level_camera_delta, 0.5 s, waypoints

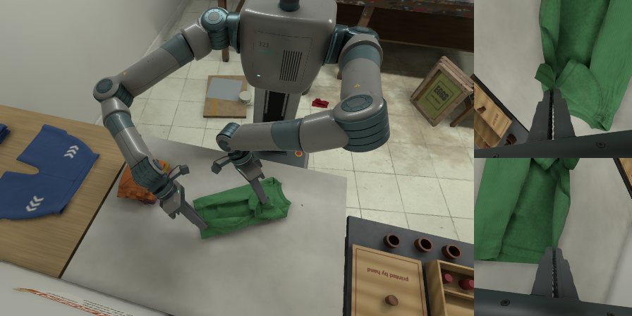R -133 825 245, 53 76 -37, 22 -54 -81, 3. L 73 796 324, 39 83 -39, -40 53 75, 4. Base. Camera 875, -2 85 52, 100 2 0

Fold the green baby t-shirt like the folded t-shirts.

R495513516486498493502 L491524532478483500502 B500500500
